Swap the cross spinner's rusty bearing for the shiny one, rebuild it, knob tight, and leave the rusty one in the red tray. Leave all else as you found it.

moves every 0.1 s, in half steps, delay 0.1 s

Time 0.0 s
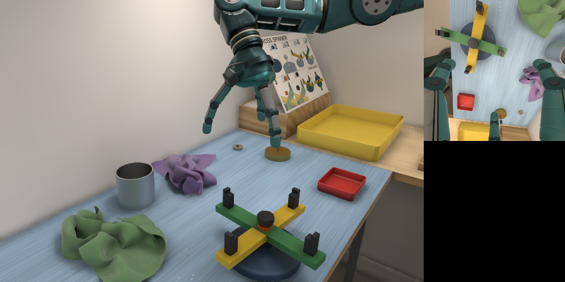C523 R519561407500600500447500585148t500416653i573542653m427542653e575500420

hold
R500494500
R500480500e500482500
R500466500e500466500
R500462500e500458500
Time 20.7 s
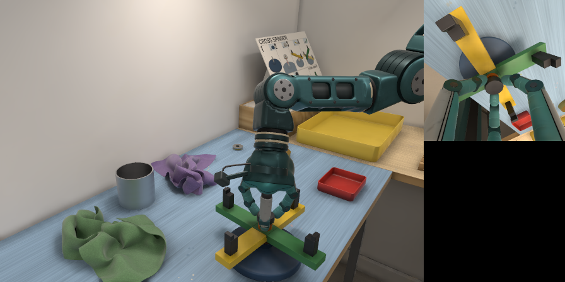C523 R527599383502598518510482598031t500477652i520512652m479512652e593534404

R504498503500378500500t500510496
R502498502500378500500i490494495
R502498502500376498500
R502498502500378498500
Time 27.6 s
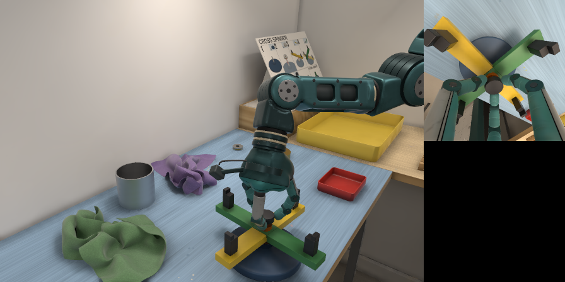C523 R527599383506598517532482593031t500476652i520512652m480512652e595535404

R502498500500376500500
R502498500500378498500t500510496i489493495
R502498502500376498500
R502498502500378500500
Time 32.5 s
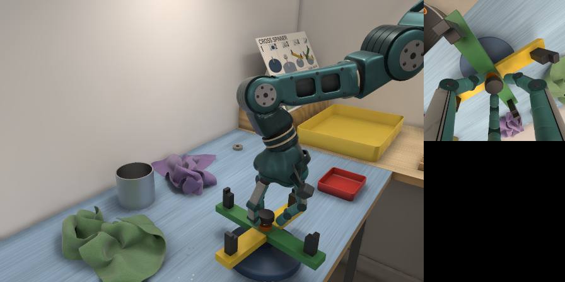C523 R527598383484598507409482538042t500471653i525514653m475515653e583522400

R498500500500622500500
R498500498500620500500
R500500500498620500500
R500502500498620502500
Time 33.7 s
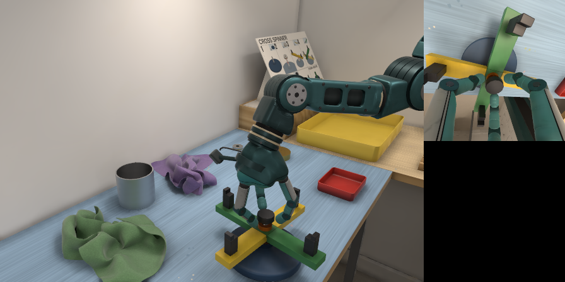C523 R527598383514599509583483553042t500471653i525514653m475515653e597537403

hold
hold
R500502500500494500500t500505500i495497500m505497500
R500502500500488500500
R500502500500484500500t500505500i495497500m506497500
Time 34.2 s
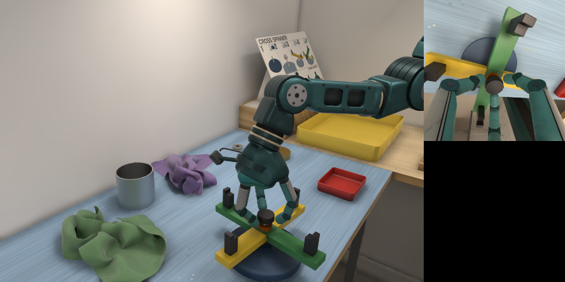C523 R527598383514599510581483556037t500473653i523513653m477513653e597537403

R502500500500476500500t500505500i498499500m501499499
R502500500500440500500t500506498i492496497m509495496
R504500501500402498500t500511495i485491492m516491492
R504500501500382498500t500515492i480488489m521488489
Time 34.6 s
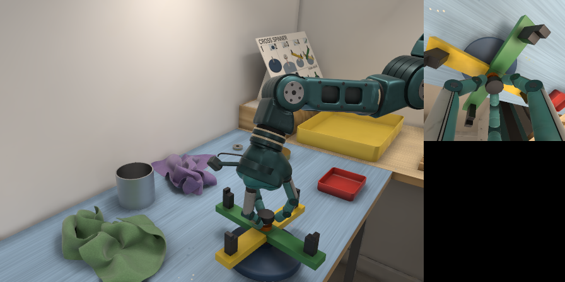C523 R527598383510598514559483579032t500476653i521512653m479512653e596536404

R502500500500378500500m519489490
R502498502500376500500
R502498502500376500500t500514494
R502498502500378498500
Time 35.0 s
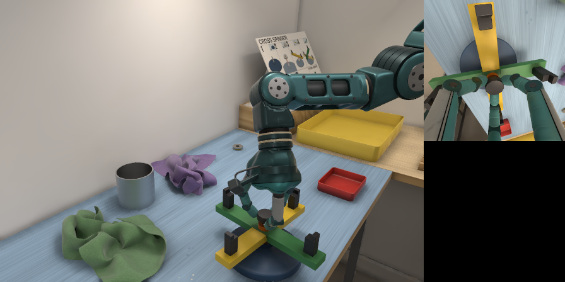C523 R527599383495598517477482596030t500477652i520512652m480511652e591532404

R502496502500378498500
R499496504500376500500
R499498504500376500500
R500496502502378500500
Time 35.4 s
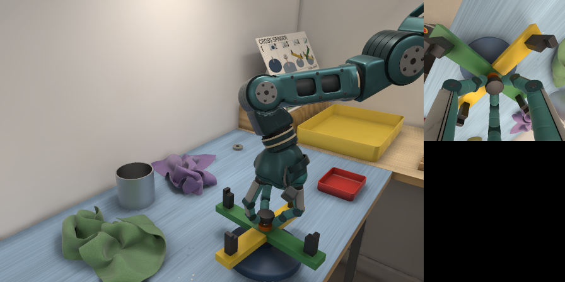C523 R527599383484598507411483542030t500477652i520512652m481511652e584525402

R500496502502378500500
R500498502502378500500
R498496502500378500500
R498496502500378500500
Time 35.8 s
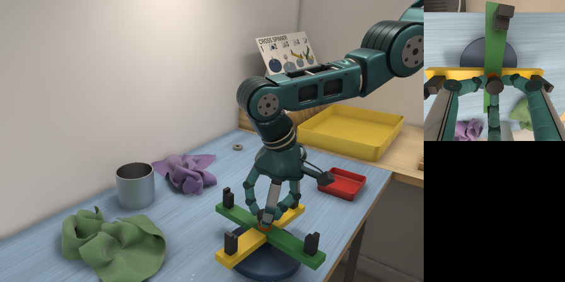C523 R527599383484598492411483458030t500477652i520512652m480511652e582520398

R498498502500376502500
R498498502500376502500
R498498500500378500500
R500500500502378500500
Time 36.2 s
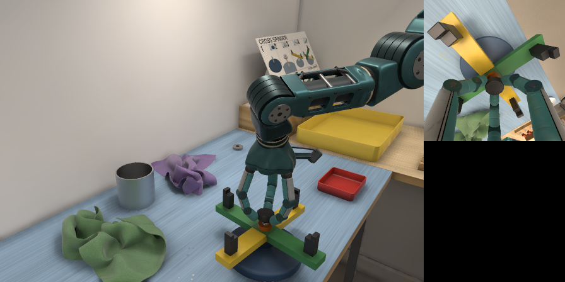C523 R527598384496598482476482405029t500477652i520511652m481511652e586525396

R500502500502376502500
R500500498500378502500
R500500498500378500500
R500500500500376500500
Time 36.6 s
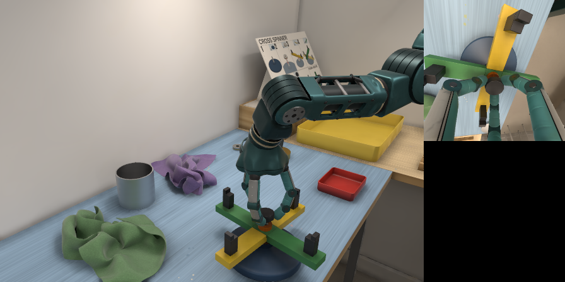C523 R527598383511598486559482421029t500477652i520511652m481511652e593532398

R500498500500384502500
R500494500500426502500
R500492500
R500494502i482488490m517490491
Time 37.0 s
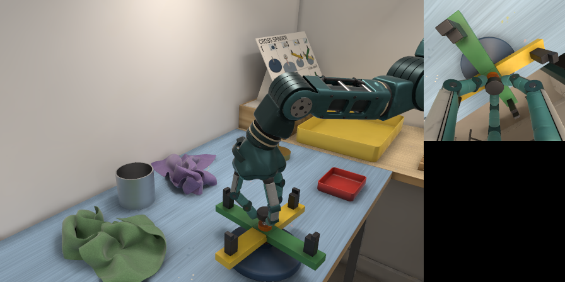C523 R527597383517599496595483474029t500477652i520511652m481511652e597536400

Ri482488490
R502500500i482488490
Ri482488490
R500498500i482488490
R500488500i482488490
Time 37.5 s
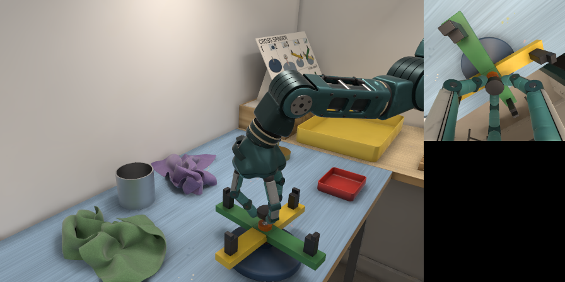C523 R527597383517598495595483474028t500477651i520511652m481511652e597536400

R501478504i482488490
R502472518500504502500i482488490
R503472537502510502500i482488490
R502480559502516502500i482488490
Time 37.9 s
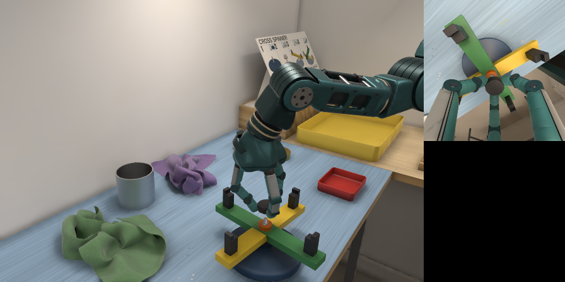C523 R527593385516599495595483473028t500477651i520511652m481511652e598537401

R504492577502518502500i482488490
R503500593504520503500i482487490
R504508600503522505500i482487490
R503524597503524505500i482487490
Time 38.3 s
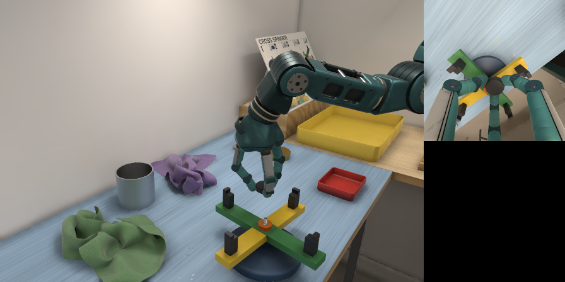C523 R528591400513599495591486461028t500477651i520511652m481511652e600540407

R504544591503524505500i482487490m517491492
R503558581503522505500i482487490
R504562573503522505500i482487490
R503558565503522505500i482487489
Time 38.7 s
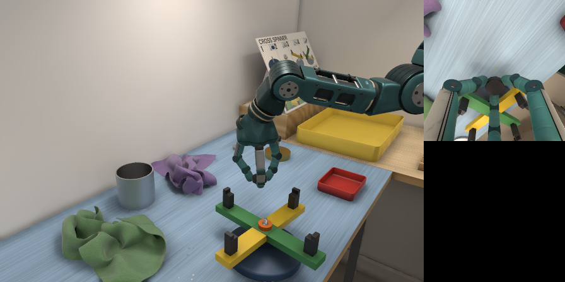C523 R528599419509599495584489446028t500477651i520511652m481511652e604543415

R502554557503520506500i482487489
R502550543503516505500i482487489
R502548529503514505500i482487489
R500542514i482487489
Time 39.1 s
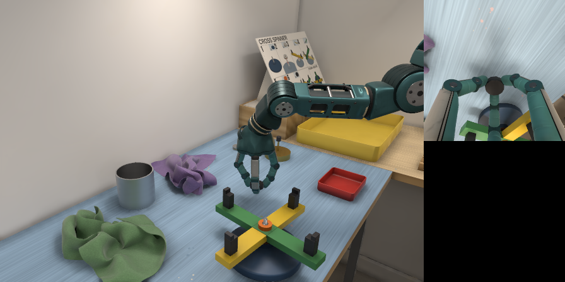C523 R529610431506600495575493435028t500477651i520511652m481511652e604543418

R499536504i482487490
R500524500i482487490
R500516498500500500500i482487490
Ri482487489
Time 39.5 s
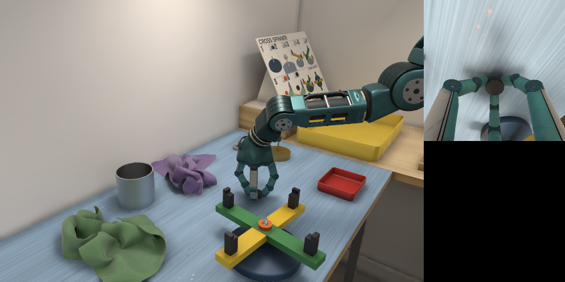C523 R529618433504600496573494432028t500477651i520511652m481511652e603542419

Ri482487489
Ri482486490m517491492
R500500500i482486490m517491492
Ri482486489
Rt500508497i489491494m511494496
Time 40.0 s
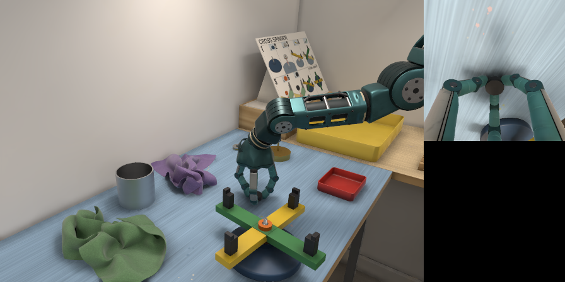C523 R529619433504600496573494432028t500477651i520511652m481511652e603542419

Rt500503499i496497498m504498499
R500498500t500499500i501500500m500500499
Rt500499500m499500500
R500498500t500498500i501501500m499501500
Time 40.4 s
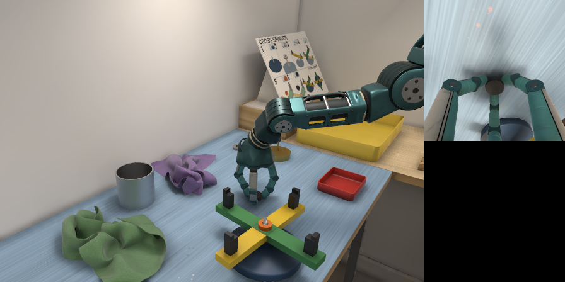C523 R529619433504600496573494432032t500476652i521512652m480512652e603542419

R502498500t500498500i501501500m498501500
R500494500t500494500i505503500m494504500
R500484500t500489500i510506500m489506500
R500468500t500484500i513508500m486508500
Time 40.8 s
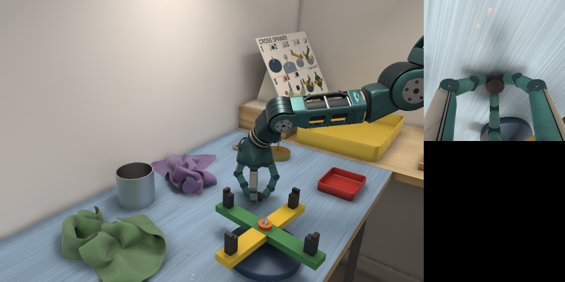C523 R529618433504600496573494432041t500471652i525514652m476514653e603542419

R501446496500498500500t500482500i515509500m485509500
R499428490500496500500t500482500i516509500m484509500
R500418474502494500500
R500414456502494500500
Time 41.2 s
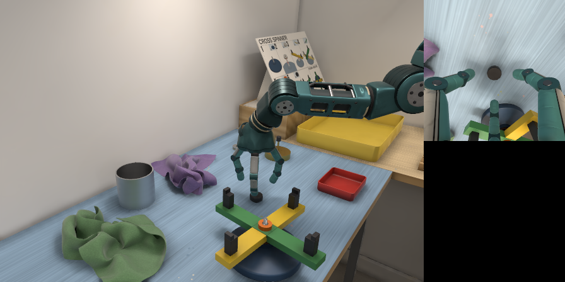C523 R529608432504600496574495433078t500451652i540523653m460523653e605544418

R498418439502492502500
R498430427500492502500
R498452413500490500500
R497472405500490500500
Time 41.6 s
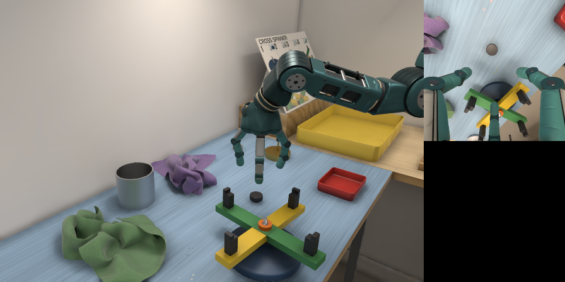C523 R528590418502600498578497437091t500445652i547527653m454527653e606544414

R498488399502490500500
R498496397502492500500
R498502399500492502500
R498502409500492502500
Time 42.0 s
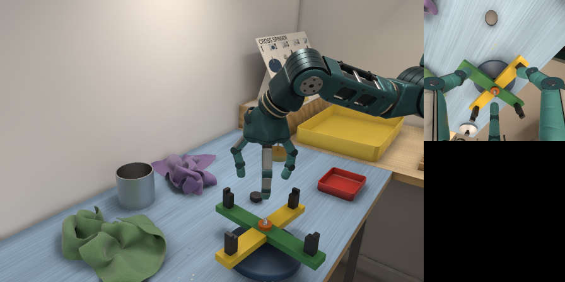C523 R528587399502600499582498442091t500445652i547527653m454527653e604542405

R499506421500492502500
R497508433500492502500
R499514451500492502500
R500518470
